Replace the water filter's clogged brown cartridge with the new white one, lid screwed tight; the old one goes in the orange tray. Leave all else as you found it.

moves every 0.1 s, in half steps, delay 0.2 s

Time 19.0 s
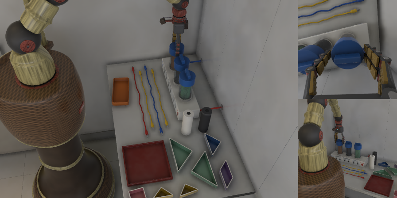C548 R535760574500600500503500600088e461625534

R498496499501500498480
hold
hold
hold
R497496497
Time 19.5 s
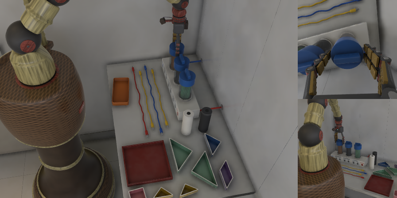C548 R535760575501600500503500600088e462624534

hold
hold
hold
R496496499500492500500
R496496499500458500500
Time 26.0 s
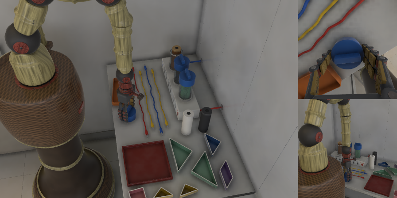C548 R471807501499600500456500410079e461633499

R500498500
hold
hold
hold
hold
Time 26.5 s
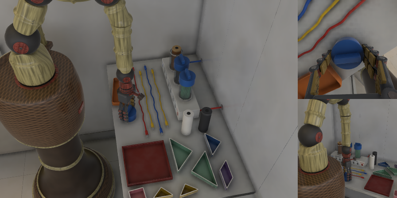C548 R471807501499600500456500410078e461633499

R496496499
hold
hold
hold
R498496499500500500511
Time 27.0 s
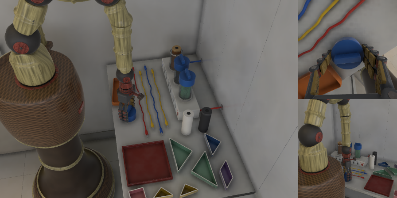C548 R471807501499600500456500410078e461633499

hold
hold
hold
hold
hold
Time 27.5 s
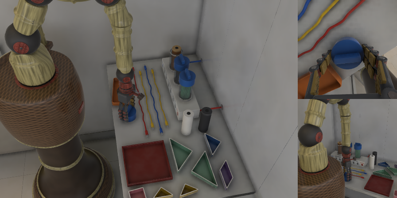C548 R471807501499600500456500410078e461633499

hold
hold
R499496497
R497482497
R494464498
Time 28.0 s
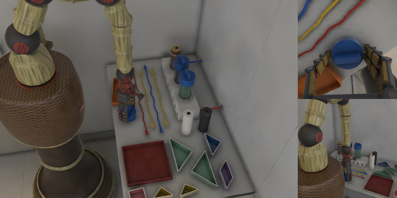C548 R471807501499600500456500410089e461633499

R497434501
R502412505
R517400519
R528402535
R543408552
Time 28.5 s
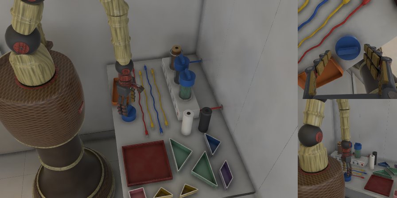C548 R472792502500600500456500410090e456622499

R550418561
R557426567
R560430570
R559434572
R561438573
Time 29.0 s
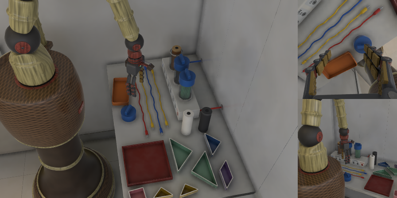C548 R484771517500600499456499410090e446605505

R563442574
R565444574
R562446575
R562448575
R564450576
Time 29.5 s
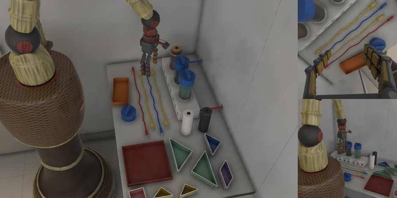C548 R500758534499600499456499410089e444601513

R565452579
R565458579
R566464581
R567478579
R567494579
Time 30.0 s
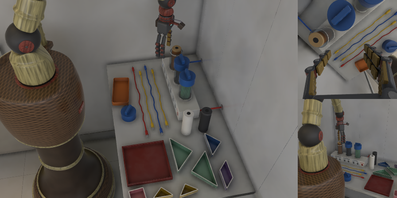C548 R519745557499600499456499410089e448604521

R555526566
R540550548
R519562524
R505556508
R496546499
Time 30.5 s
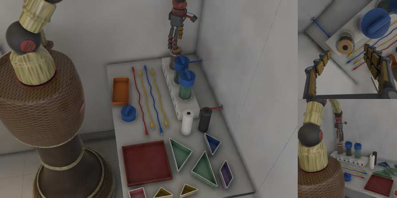C548 R535751574498600499456499410089e458619531

R497532497
R497516497
hold
hold
hold
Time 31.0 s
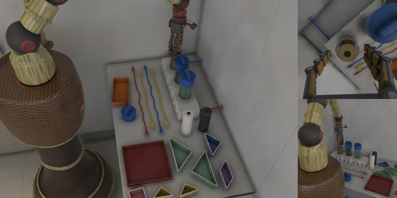C548 R535761575499600500456499410090e461626534

R497496497501500498460
R497496497501500498460e499526502
R497496497500500500460
hold
R498496499
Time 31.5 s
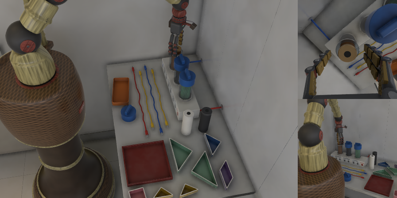C548 R535761575500600500456500410090e461626533

R498496499500500500460
R496496499500500500460
R496496499500500500465
Re498524499
Re498524499
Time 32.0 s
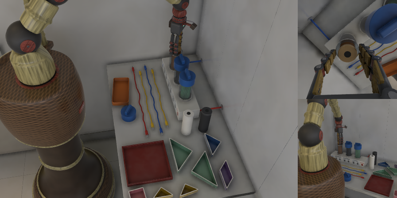C548 R535761575499600500456500410060e461626533

hold
hold
R499492497
R499478497
R497456497
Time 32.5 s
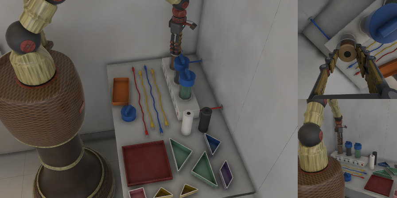C548 R535761575499600500456500410048e461627533

R496430499
R494410498
R496400499
R497400497
R499402497
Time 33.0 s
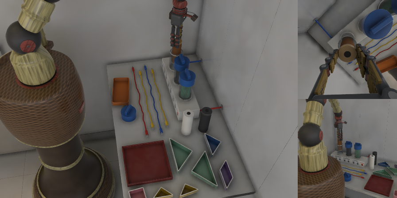C548 R535746575500600500456500410048e457620531

R499404497
R489418494
R474440489
R449474477
R427502467
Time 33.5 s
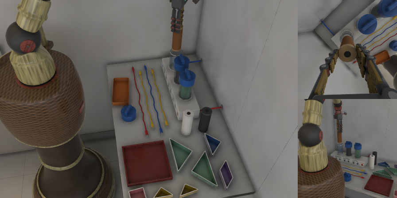C548 R534724574499600500456500410048e451608528

R411530459
R409540459
R407548458
R409550459
R411550459
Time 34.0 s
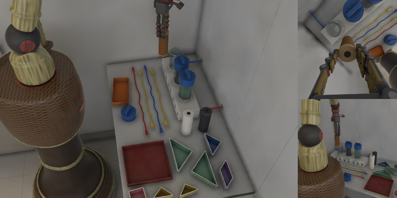C548 R514729566500600500456500410048e440598522

R409550459
R409550459
R409550457
R409550457
R409550459
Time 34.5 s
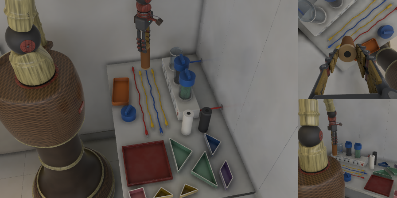C548 R491743555500600500456500410048e431594519

R409550459
R411550459
R414554461
R425554467
R447548477
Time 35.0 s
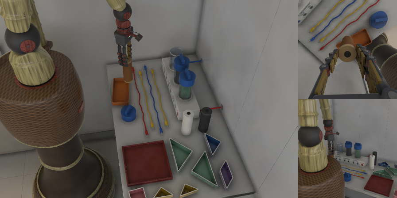C548 R468757545500600500456500410048e426595518

R471538485
R486522493
hold
hold
hold
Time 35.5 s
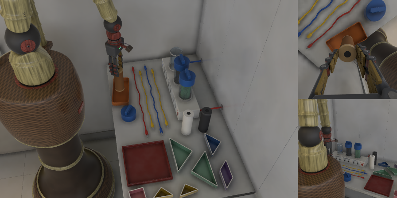C548 R458768541499600500456499410048e427600520

R498512499
R498530499
R499536497
R501530498
R498524499
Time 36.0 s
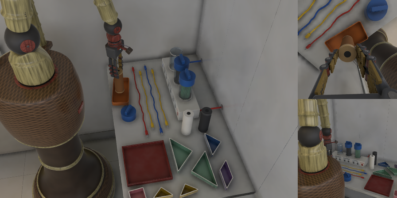C548 R458772541499600499456499410048e429602522

R496520499
R496510499
hold
hold
hold
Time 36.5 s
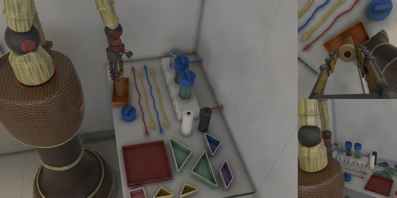C548 R458777541500600500456500410048e433607524

R498498499
hold
hold
hold
R497496497
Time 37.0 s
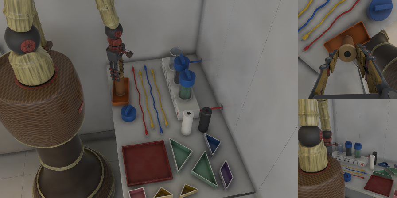C548 R458777541499600500456499410048e433607524

hold
R498496499
hold
hold
hold
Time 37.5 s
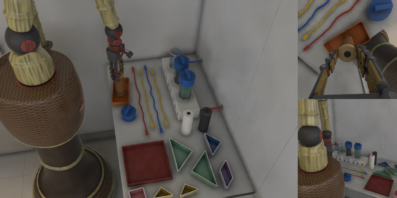C548 R458777541499600500456499410048e433607524

R497496497500500500524
hold
hold
hold
hold
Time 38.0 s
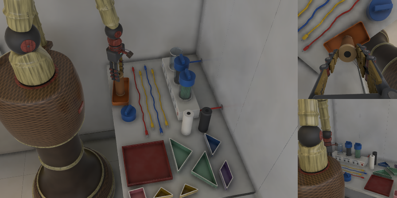C548 R458777541499600499456499410048e433607524

hold
hold
hold
hold
R496486499
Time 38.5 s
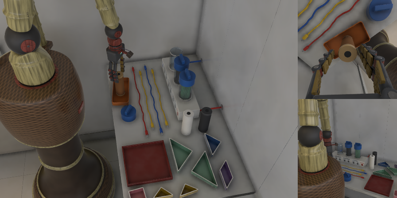C548 R458777541499600499456499410072e433607524

R497470497
R505452491
R519440483
R542444466
R568460448
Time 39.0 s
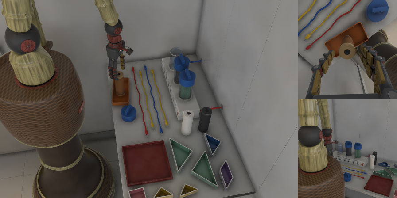C548 R459772540500600500456499410072e430603522

R584478437
R589490434
R588496434
R585498435
R586498433499500497500
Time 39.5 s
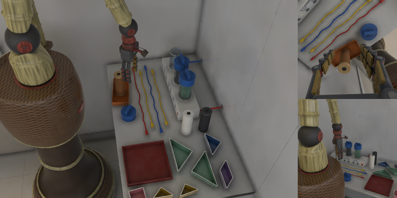C548 R478763526499600501456500410072e434599510

R588496434
R588498434
R589498434
R588500434
R588498434
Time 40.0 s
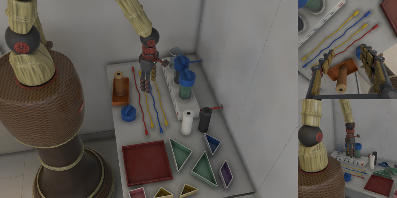C548 R501763509499600501456500410072e446604500

R588498434
R588498434
R586498433
R588498434
R584502437
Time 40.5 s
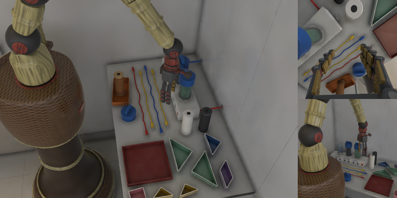C548 R525764492499600501456500410072e457611490

R579508441
R557516455
R533522474
R513518488
R501506496
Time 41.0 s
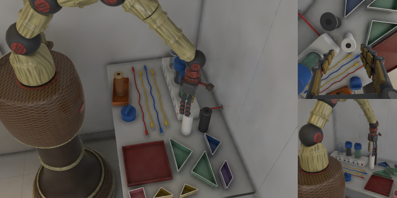C548 R543766479499600501456500410072e468623482

hold
hold
R496510499
R495524496
R494532498
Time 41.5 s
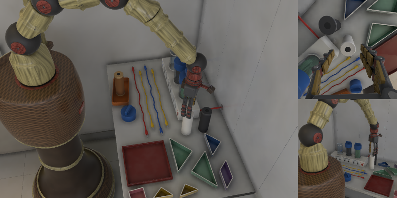C548 R545769477500600500456500410072e469625481

R498528499
R498524499
R496518499
R496508499
hold
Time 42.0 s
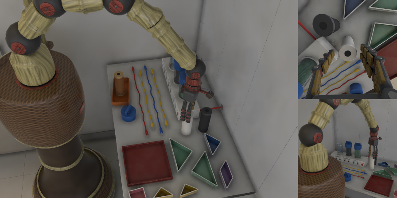C548 R545777477499600500456500410072e472630481

hold
hold
R499496497500500500466
hold
hold
